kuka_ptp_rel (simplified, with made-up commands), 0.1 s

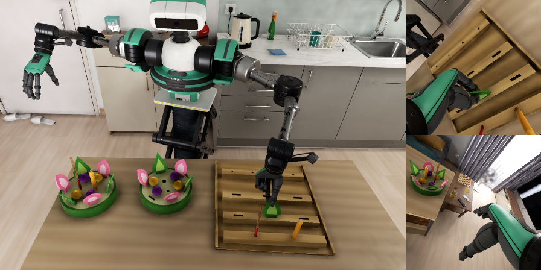R joints 101 107 -71 121 -88 75 -165, 392 -438 1093, 0 0 -100, 100 0 0, 96, tips 15 -12 123, 21 106 124, 4 106 125, -13 107 122, -28 104 102. L joints 91 63 -86 70 91 -95 -160, 531 475 906, 47 11 -88, 85 20 48, 2, tips 15 -36 125, 24 -53 126, 6 -53 126, -10 -40 66, -21 -39 60. Torso joints 243. Base. Camera 1191 392 1630, -78 -19 -60, -26 96 3

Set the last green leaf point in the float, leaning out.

R: PTP_REL {A1 -0.07, A2 0.07, A3 -0.13, A4 0.06, A5 -0.05, A6 -0.15, A7 -0.01}
L: PTP_REL {A1 0.67, A2 0.09, A3 -0.49, A4 0.12, A5 0.26, A6 -0.25, A7 0.05}
L: GRIP(0.0)
L: SET_thumb({thumb_x 0.3, thumb_y -3.4, thumb_z -1.2})
L: SET_index({index_x -0.8, index_y 1.2, index_z -0.7})
L: SET_middle({middle_x 0.0, middle_y 1.1, middle_z -0.7})
L: SET_ring({ring_x 0.0, ring_y 0.0, ring_z -1.6})
L: SET_little({little_x -0.2, little_y 0.0, little_z -2.2})
SET_torso({t1 0.8})
